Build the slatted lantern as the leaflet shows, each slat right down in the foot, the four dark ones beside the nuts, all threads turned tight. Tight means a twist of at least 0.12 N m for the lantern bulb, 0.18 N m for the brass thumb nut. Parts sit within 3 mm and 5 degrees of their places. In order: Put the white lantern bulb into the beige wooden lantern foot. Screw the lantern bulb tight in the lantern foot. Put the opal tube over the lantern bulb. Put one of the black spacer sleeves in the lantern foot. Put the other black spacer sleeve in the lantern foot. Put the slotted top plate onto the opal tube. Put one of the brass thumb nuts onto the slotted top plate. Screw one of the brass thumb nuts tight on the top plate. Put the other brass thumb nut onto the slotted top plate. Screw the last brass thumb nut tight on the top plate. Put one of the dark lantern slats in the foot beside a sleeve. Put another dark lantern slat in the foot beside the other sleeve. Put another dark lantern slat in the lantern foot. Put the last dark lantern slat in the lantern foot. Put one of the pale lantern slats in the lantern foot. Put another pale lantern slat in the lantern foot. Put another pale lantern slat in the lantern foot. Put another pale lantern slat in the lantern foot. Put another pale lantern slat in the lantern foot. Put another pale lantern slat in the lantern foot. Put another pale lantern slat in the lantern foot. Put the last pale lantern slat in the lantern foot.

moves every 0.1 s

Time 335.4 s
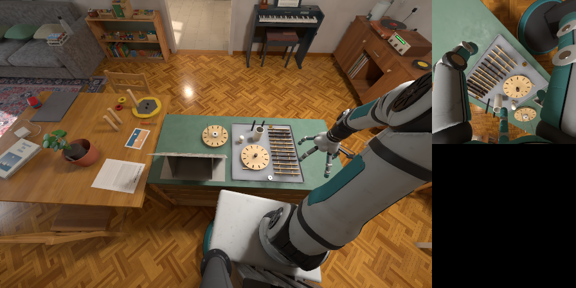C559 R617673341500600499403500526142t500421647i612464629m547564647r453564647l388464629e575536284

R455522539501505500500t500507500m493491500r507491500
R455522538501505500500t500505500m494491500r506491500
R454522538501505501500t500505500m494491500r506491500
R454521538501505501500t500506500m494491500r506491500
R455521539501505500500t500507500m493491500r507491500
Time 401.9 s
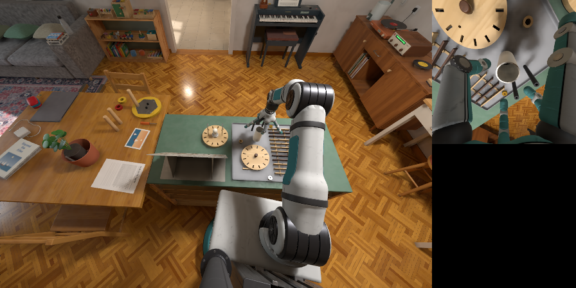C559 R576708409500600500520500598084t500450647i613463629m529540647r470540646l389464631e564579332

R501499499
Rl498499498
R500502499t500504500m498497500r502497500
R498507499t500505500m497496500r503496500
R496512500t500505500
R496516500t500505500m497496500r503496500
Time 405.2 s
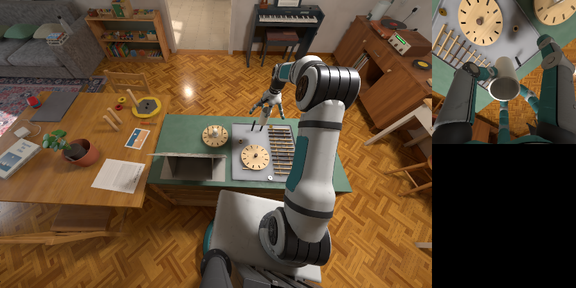C559 R571669410500600500521500598051t500468646i589471645m520528646r480527646l405469643e559559320

R457476502
R445489502
R438496503
R436499503
R436499502
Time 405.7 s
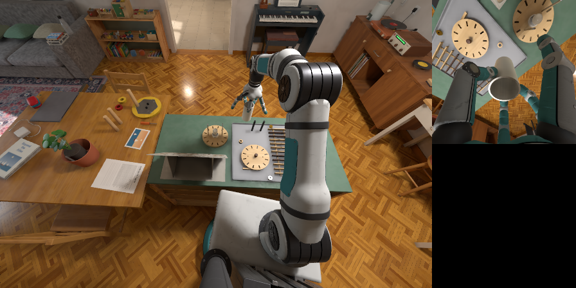C559 R542663412500600500521500598051t500468646i589471645m520528646r480527646l405469643e547557319

R436499502501501501500
R436499502
R437500502
R440503502
R452510501
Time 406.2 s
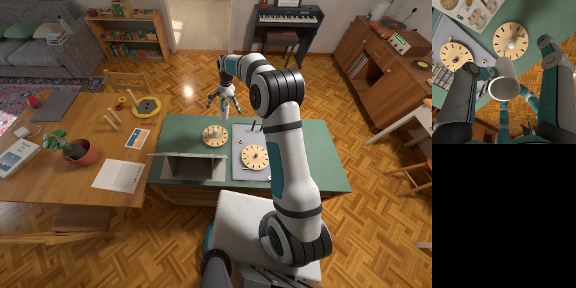C559 R508664414500600500522500597051t500468646i589471645m520528646r480527646l405469643e532563322

R467517501
R483519500
R494517499
R500511498
R501506498500500500500
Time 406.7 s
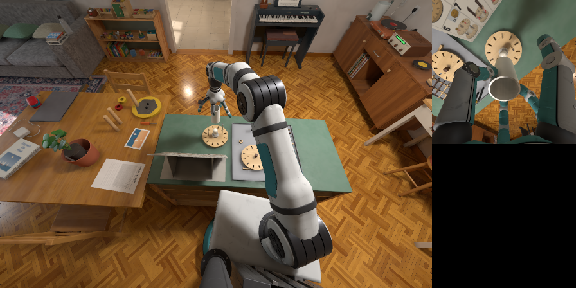C559 R498673414500600500522500597051t500468646i589471645m520528646r480527646l405469643e527569325

hold
R501499499m493489495
hold
hold
R501505498500500501500
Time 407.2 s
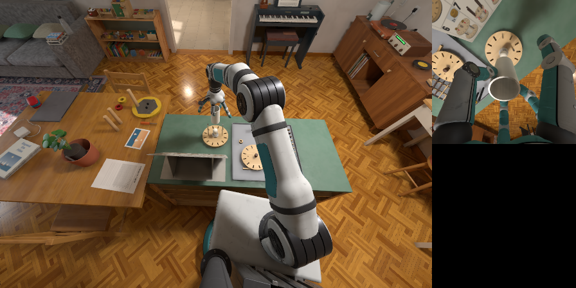C559 R498674414500600500522500597051t500468646i589471645m520527646r480527646l405469643e527570325

R502514497
R502524497
R501532497500500501500
R501540497
R502544498
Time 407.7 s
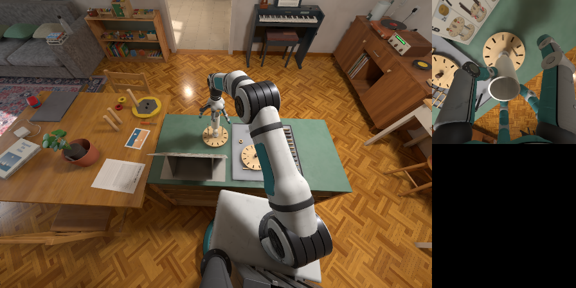C559 R498689413499600499522501597051t500468646i589471645m520527646r480527646l405469643e526577328

R501543499
R501539499
R501530498
R501521498
R500515498
